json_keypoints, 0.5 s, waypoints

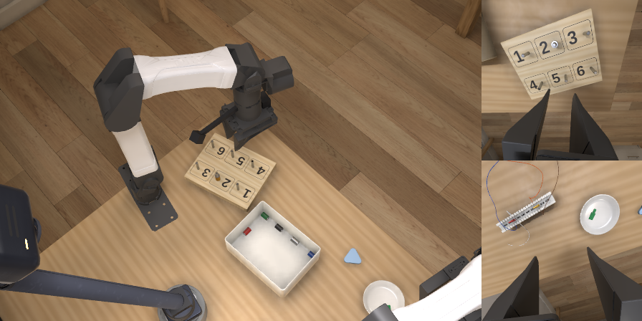R 398 -296 115, -5 3 -100, -2 100 3, 75. L 280 253 105, -1 -1 -100, 3 100 -1, 35. Camera 19 -342 1198, 20 44 -88, 85 -52 -6
{"right": {"points": [404.3, -299.5, 234.4, 398.6, -343.4, 113.2, 397.0, -248.5, 116.1]}, "left": {"points": [282.1, 253.5, 224.6, 281.1, 280.3, 104.4, 279.6, 225.1, 104.8]}}

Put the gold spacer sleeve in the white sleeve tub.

{"left": {"points": [218.1, 230.7, 204.8, 217.8, 257.4, 84.6, 216.2, 202.3, 85.0]}}
